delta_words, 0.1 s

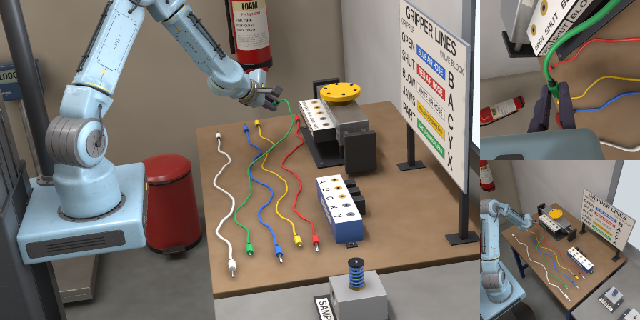R 5 754 1909, 60 67 44, -15 64 -76, 13. Camera 870, -5 43 90, 99 11 0

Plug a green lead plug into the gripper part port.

R right 18 up 8 near 19 tipnear 5 tipright 9 close 13
